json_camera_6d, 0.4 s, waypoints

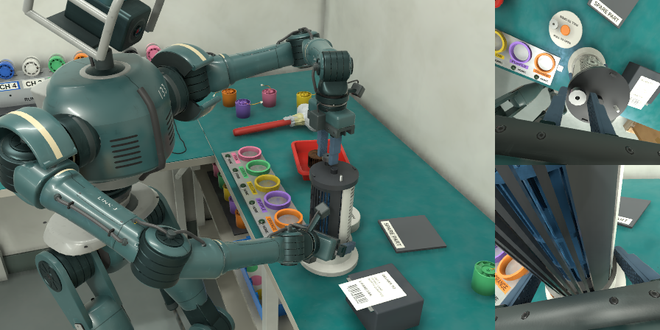R 191 171 1278, 51 2 86, 82 28 -50, 107. L 179 -23 1207, 1 85 52, 46 46 -76, 32. Base. Camera 871, -2 -86 -52
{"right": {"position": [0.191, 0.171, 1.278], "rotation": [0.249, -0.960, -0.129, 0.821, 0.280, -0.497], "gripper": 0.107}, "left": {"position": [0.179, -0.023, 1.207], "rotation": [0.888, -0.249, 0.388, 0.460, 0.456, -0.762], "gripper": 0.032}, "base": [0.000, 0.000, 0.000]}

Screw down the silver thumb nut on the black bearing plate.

{"right": {"position": [0.191, 0.172, 1.277], "rotation": [0.250, -0.960, -0.129, 0.820, 0.281, -0.499], "gripper": 0.100}, "left": {"position": [0.180, -0.022, 1.206], "rotation": [0.987, 0.071, -0.147, -0.162, 0.518, -0.840], "gripper": 0.017}, "base": [0.000, 0.000, 0.000]}
